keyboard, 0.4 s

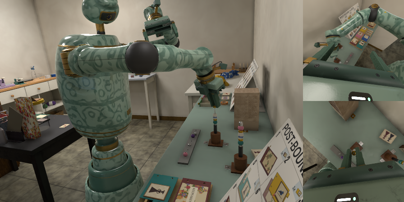R 237 269 818, 31 93 22, 56 2 -83, 14. L 46 -18 882, 11 56 -82, -99 15 -3, 110. Base. Camera 1232, -3 27 96, 99 11 0

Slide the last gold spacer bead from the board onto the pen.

R> d1 f3 x4
